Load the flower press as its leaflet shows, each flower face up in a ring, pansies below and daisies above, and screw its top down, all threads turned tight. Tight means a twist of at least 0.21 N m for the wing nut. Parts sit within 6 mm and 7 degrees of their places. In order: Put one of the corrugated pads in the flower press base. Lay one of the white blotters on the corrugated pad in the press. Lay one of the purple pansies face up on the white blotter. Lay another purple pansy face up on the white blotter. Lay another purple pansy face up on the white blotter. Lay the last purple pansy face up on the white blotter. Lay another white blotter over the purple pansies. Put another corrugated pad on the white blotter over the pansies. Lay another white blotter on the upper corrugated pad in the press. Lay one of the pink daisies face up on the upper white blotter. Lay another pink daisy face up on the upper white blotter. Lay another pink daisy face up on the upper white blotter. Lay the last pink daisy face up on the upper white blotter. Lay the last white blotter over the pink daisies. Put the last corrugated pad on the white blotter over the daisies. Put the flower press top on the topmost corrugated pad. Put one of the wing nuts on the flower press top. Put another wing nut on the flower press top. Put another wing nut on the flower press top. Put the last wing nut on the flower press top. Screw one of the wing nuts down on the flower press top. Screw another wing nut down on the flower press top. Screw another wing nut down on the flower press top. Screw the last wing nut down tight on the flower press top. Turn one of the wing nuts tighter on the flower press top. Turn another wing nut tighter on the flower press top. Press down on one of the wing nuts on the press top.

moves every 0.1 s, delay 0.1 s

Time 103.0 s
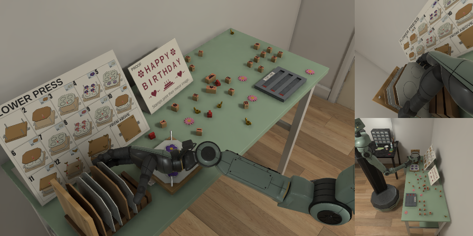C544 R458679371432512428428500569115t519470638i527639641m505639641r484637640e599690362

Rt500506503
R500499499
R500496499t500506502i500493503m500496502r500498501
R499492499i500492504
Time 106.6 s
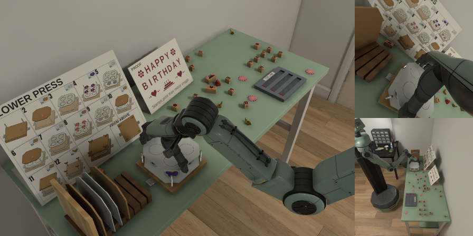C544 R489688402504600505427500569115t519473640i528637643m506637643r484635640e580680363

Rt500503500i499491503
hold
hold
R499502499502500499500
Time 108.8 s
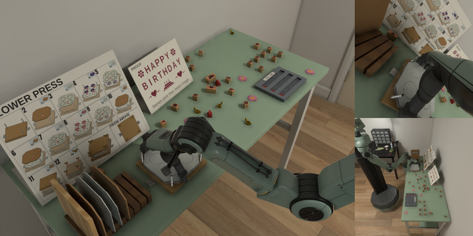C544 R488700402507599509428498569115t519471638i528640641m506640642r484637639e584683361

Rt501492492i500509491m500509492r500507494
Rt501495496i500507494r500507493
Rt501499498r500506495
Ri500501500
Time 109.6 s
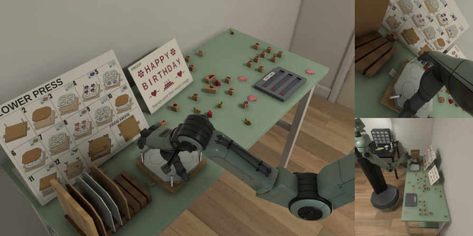C544 R488696402506599509428498569115t519463632i528649633m506649634r484649629e583682361

R500488498490499509500
R498492495488499512500i500499500
R495493493487499513500
R492494490487499513500
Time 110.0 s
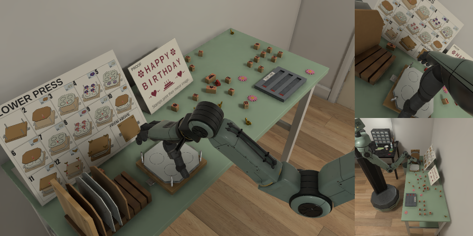C544 R486691399489599493427497568115t519463632i528648633m506649634r484649629e586683364

R491495490486499513500
R490495490486499513500
R489496491487499513500
R489496491487499513500
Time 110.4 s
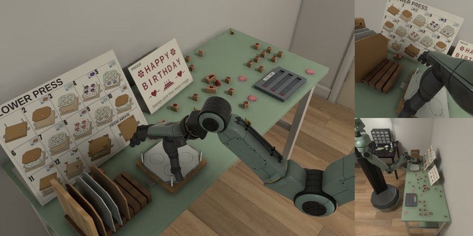C544 R482689394473593475426497568115t519463632i528648633m506649634r484649629e589685366

R488495490486499513500
R488495490486500513500
R488496491486500513500
R488496490486499513500
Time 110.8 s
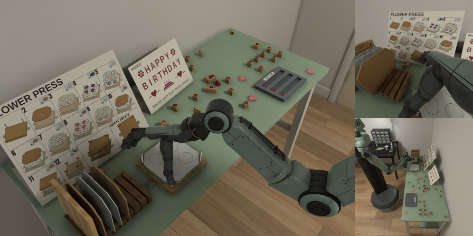C544 R475685388456577455426497567115t519463632i528648633m506649634r484649629e594687366

R487496490486499512500
R487496489486500512500
R487496489486500513500
R488497489487500513500
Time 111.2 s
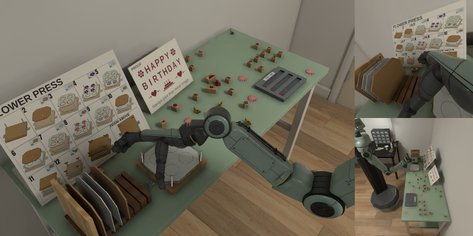C544 R469683383445560441426498567115t519463632i528648633m506649634r484649629e596688366

R488497488486500513500
R487497487486500512500
R486497487486501512500
R487498487486501512500
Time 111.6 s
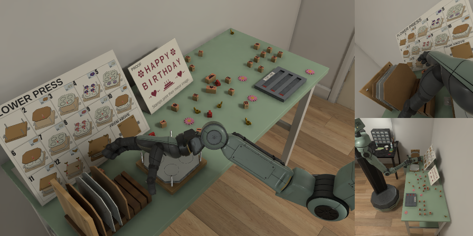C544 R463680377437535431426498567115t519463632i528648633m506649634r484649629e599689365

R487499487487501511500
R486500485490501508500
R485501484493501504500
R486501485497501502500
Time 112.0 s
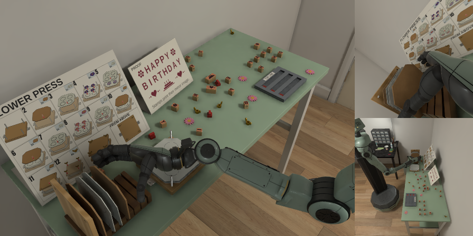C544 R457679371432514428427500568115t519463632i528648633m506649634r484649629e598689363

R489500488
R494499493
hold
R500500499
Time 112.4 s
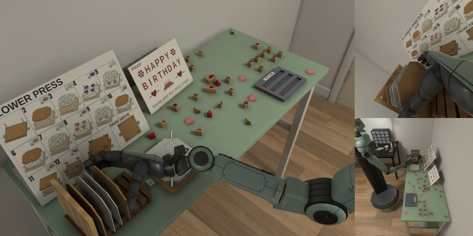C544 R453679367432512428427500569115t519463632i528648633m506649634r484649629e595688361

hold
hold
hold
Rt500503504i500497503m499496503r500497503
Rt500507506i500493506m499492506r500494506
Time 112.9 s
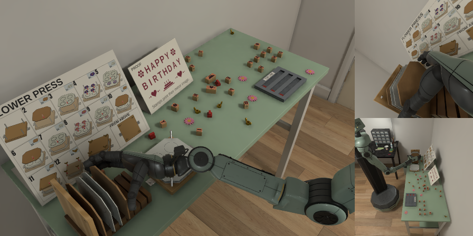C544 R453679367432512428427500569115t519463632i528648633m506649634r484649629e595688361

R501500501t500510507i500490508m500490508r500490508
Rt500510506i500489508m500489508r500489508
R500500501i500495504m500495504r500494504
Rt500497499i500499500m500500499r500495504
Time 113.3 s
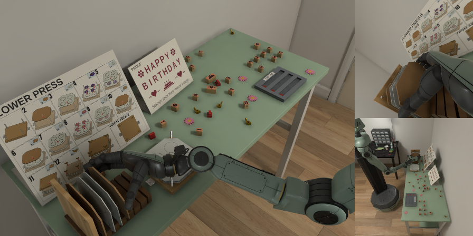C544 R453679367432512428427500569115t519471639i528640641m505639642r484638638e596688361

R499500498t500496497i499498500m500500498r500499500
Rt500500499i499496501m500499499r500499500
Rt500503501i499495502m500498501r500497501
Ri500493503m500496502r500499500
Rt500506503i500492504m500495503
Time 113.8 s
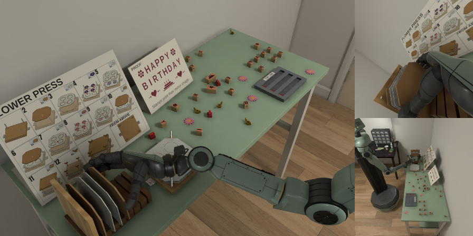C544 R453679367432512428428500569115t520471638i527638641m505639641r484637639e595688361

Rt500506502i500492504m500494503r500498501
Ri500492504r500499501
Ri500491504
Rt499503501r500497501
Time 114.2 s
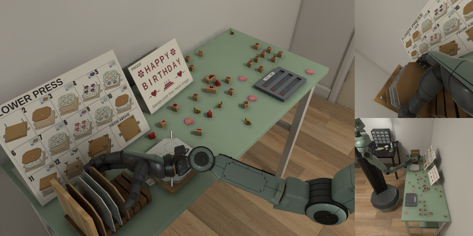C544 R453679367431512428428499569115t520474640i527639641m505638643r484638639e596688361

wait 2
R499496499
R499492499
R499486499
R500481499
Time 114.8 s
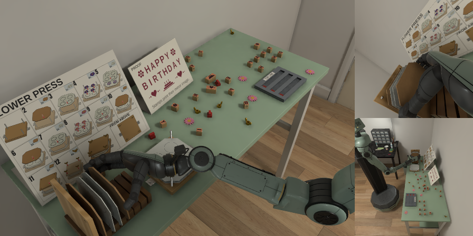C544 R453679367431512428428500569115t518474640i527638642m504638643r483638639e596688361

R500481499
R500483501
R500485501t497503501i500490504
R501487502
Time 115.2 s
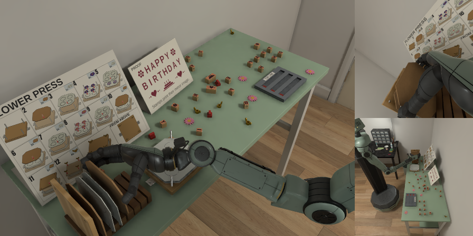C544 R453671366432512428427500569115t521473640i527638642m505638643r484637639e594688362

R504491503505500496500
R507495507510500492500
R511498510512500489500
R513500511513499488500
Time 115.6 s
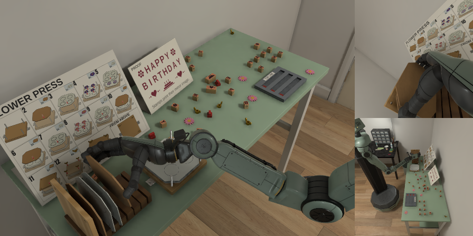C544 R454667368433522429427499569115t520473640i527638642m505638643r484637639e593687363

R514500512513500487500
R514500512514500487500
R514500512514500487500
R514502512514500487500
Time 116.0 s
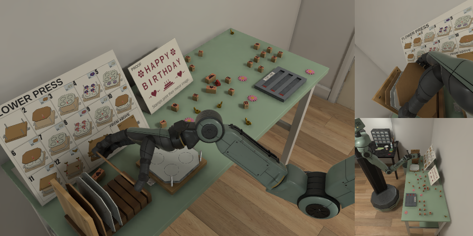C544 R462669375440550438428499569115t520473640i527638642m505638643r484637639e590685365

R515503512514500487500
R515503512513500487500t498502500m501496501r500496501
R514504511513500486500
R513506511514500486500
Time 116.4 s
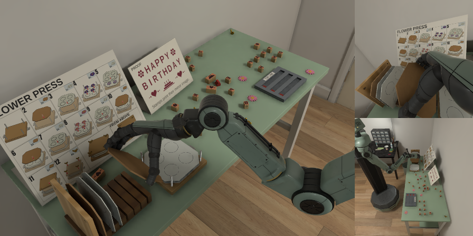C544 R469671381451572450428499570115t520473640i527638642m505638643r484637639e586683366

R513509512514500487500
R514510512514499487500
R514511513514499487500
R513512513514500487500
